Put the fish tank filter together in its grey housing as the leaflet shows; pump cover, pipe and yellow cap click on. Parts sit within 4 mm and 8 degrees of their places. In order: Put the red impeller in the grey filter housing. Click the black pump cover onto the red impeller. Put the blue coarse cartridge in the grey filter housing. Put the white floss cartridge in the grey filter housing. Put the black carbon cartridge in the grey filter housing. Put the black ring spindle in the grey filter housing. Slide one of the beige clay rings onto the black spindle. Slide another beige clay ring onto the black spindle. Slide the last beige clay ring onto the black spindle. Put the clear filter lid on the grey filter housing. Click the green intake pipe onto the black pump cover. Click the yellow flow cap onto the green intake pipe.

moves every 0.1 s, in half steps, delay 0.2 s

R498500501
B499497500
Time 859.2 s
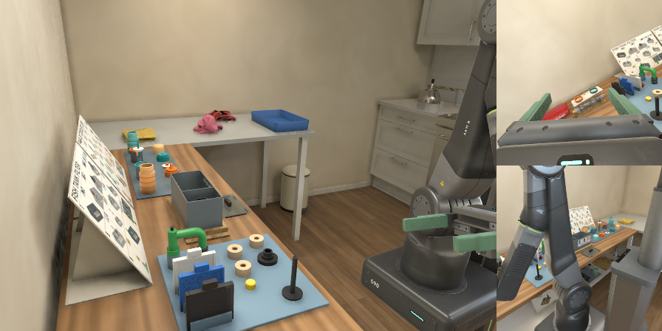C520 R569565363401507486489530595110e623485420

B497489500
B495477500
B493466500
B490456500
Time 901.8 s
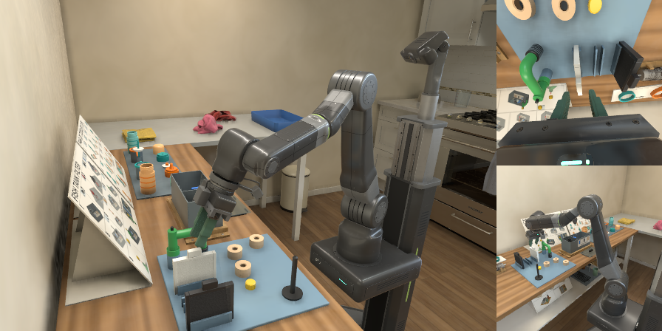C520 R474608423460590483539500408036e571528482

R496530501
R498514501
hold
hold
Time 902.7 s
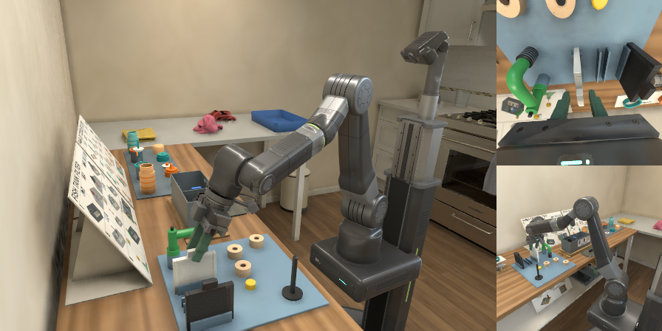C520 R472617423460590483539500408028e567530480

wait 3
R501484502
R501464502
R502434503
R503412508
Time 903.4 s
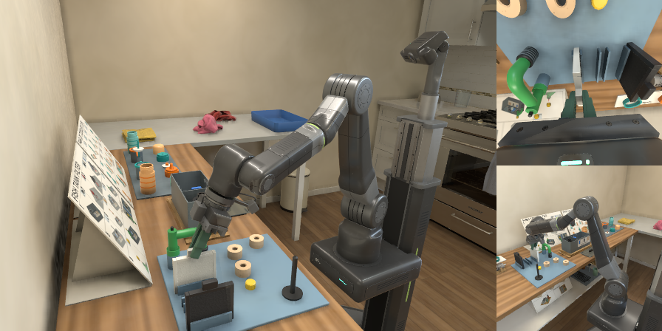C520 R472617423460590483539500408011e567530480

R499402517
R497402528
R495408547
R494416562
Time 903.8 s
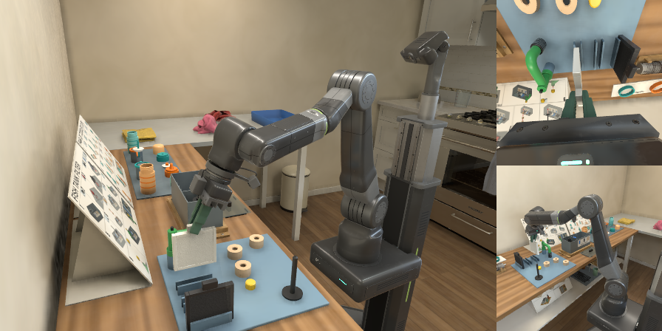C520 R472599424460590483539500408011e571527484

R491432576
R490446589499500503500
R488462597
R489476602499500503500
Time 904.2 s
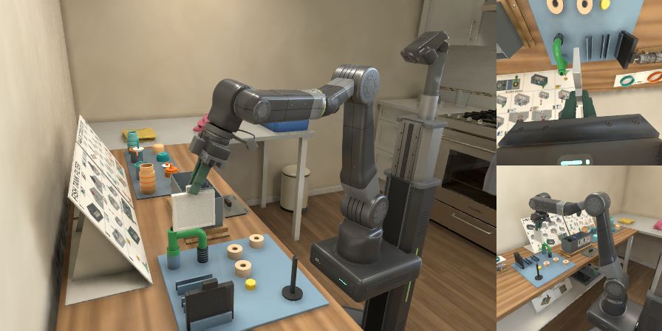C520 R470581437460590483539500408011e575524491

R487488603499500503500
R488496604499502503500
R488504604499502503500
R490508603499500503500
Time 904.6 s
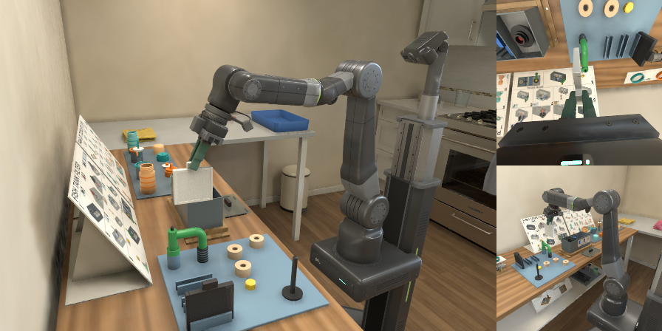C520 R467575459458589482539499408011e579522500

R489510602
R489510602501500502500
R487510603
R488510604499500503500
